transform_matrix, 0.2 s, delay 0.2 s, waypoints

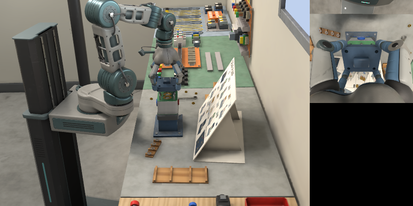R 340 116 1011, 0 0 -100, 54 84 0, 111, tips 0 -64 157, 65 0 158, 0 66 157, -66 0 158. Base. Camera 767 -1436 1713, -27 86 -44, 96 27 -5
matrix: -0.844 0.536 -0.001 0.340 0.536 0.844 -0.001 0.116 0.000 -0.001 -1.000 1.011; gripper: 0.111; thumb: 0.000 -0.064 0.157; index: 0.065 0.000 0.158; middle: 0.000 0.066 0.157; ring: -0.066 0.000 0.158
base: 0.000 0.000 0.000

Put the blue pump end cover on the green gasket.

matrix: -0.841 0.541 0.004 0.340 0.541 0.841 0.003 0.115 -0.002 0.005 -1.000 1.005; gripper: 0.096; thumb: 0.000 -0.049 0.156; index: 0.042 0.000 0.156; middle: 0.000 0.041 0.155; ring: -0.041 0.000 0.156
